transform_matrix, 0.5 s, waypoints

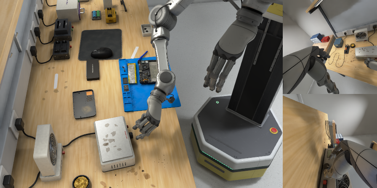R 751 -211 40, 68 -38 -63, 63 73 24, 25, tips 14 23 134, 16 80 135, 6 47 80, -11 43 71. L 669 26 433, 0 0 -100, -100 0 0, 104, tips 9 10 133, 25 -112 135, 6 -113 135, -11 -113 131. Camera 1283 232 1001, -53 -42 -73, -61 79 -1
right matrix: -0.373 0.634 0.677 0.751 0.563 0.735 -0.378 -0.211 -0.737 0.240 -0.632 0.040; gripper: 0.025; thumb: 0.014 0.023 0.134; index: 0.016 0.080 0.135; middle: 0.006 0.047 0.080; ring: -0.011 0.043 0.071
left matrix: 0.001 -1.000 -0.002 0.669 -1.000 -0.001 0.002 0.026 -0.002 0.002 -1.000 0.433; gripper: 0.104; thumb: 0.009 0.010 0.133; index: 0.025 -0.112 0.135; middle: 0.006 -0.113 0.135; ring: -0.011 -0.113 0.131

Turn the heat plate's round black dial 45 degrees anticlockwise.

right matrix: -0.373 0.633 0.678 0.766 0.563 0.735 -0.377 -0.223 -0.737 0.242 -0.631 0.032; gripper: 0.020; thumb: 0.014 0.027 0.133; index: 0.016 0.075 0.135; middle: 0.006 0.047 0.079; ring: -0.011 0.044 0.072
left matrix: 0.001 -1.000 -0.002 0.669 -1.000 -0.001 0.001 0.026 -0.001 0.002 -1.000 0.433
